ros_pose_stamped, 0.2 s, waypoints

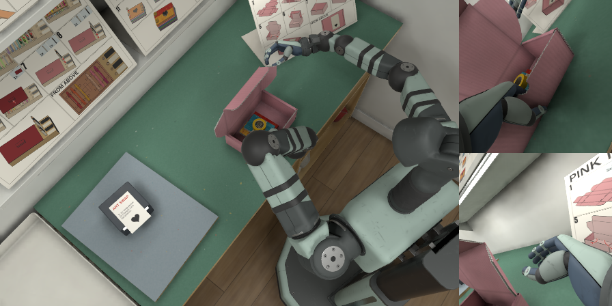R 663 -117 940, -20 96 -21, 98 21 6, 17, tips 13 25 105, 18 54 105, 3 54 105, -10 54 102. L 456 27 814, 2 -1 -100, -100 0 -2, 0, tips 19 -36 103, 17 -44 105, 4 -41 104, -10 -38 100. Base. Camera 38 464 2119, 34 -21 -92, -60 -80 -4
right_pose: {position: {x: 0.6626, y: -0.1166, z: 0.9395}, orientation: {x: -0.473, y: -0.617, z: -0.412, w: 0.476}}
right_gripper: {position: 0.0166}
right_thumb: {thumb_x: 0.0126, thumb_y: 0.0247, thumb_z: 0.1047}
right_index: {index_x: 0.0180, index_y: 0.0537, index_z: 0.1051}
right_middle: {middle_x: 0.0032, middle_y: 0.0541, middle_z: 0.1054}
right_ring: {ring_x: -0.0104, ring_y: 0.0543, ring_z: 0.1021}
left_pose: {position: {x: 0.4561, y: 0.0272, z: 0.8143}, orientation: {x: -0.705, y: 0.709, z: -0.011, w: 0.004}}
left_gripper: {position: 0.0000}
left_thumb: {thumb_x: 0.0187, thumb_y: -0.0360, thumb_z: 0.1025}
left_index: {index_x: 0.0170, index_y: -0.0443, index_z: 0.1047}
left_middle: {middle_x: 0.0043, middle_y: -0.0412, middle_z: 0.1039}
left_ring: {ring_x: -0.0096, ring_y: -0.0382, ring_z: 0.0999}
base: {forward: 0.0000, left: 0.0000, turn_left: 0.000}

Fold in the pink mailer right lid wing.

right_pose: {position: {x: 0.6560, y: -0.1030, z: 0.9357}, orientation: {x: -0.480, y: -0.610, z: -0.408, w: 0.480}}
right_gripper: {position: 0.0258}
right_thumb: {thumb_x: 0.0126, thumb_y: 0.0197, thumb_z: 0.1047}
right_index: {index_x: 0.0180, index_y: 0.0587, index_z: 0.1051}
right_middle: {middle_x: 0.0032, middle_y: 0.0591, middle_z: 0.1054}
right_ring: {ring_x: -0.0104, ring_y: 0.0593, ring_z: 0.1021}
left_pose: {position: {x: 0.4520, y: 0.0270, z: 0.7969}, orientation: {x: -0.706, y: 0.708, z: 0.000, w: -0.003}}
left_gripper: {position: 0.0005}
left_thumb: {thumb_x: 0.0193, thumb_y: -0.0716, thumb_z: 0.0771}
left_index: {index_x: 0.0158, index_y: -0.0210, index_z: 0.0915}
left_middle: {middle_x: 0.0042, middle_y: -0.0305, middle_z: 0.0979}
left_ring: {ring_x: -0.0090, ring_y: -0.0362, ring_z: 0.0994}
